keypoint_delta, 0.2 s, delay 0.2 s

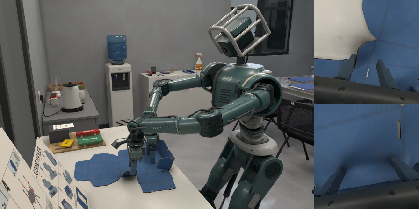R -44 620 1295, 1 100 0, -21 0 98, 100. L -119 580 1104, -15 97 17, -21 -20 96, 46. Base. Camera 635, 0 26 97, 100 2 0

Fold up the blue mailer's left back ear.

R500512501502500496500501504 L485487559507509477506498484 B500500500
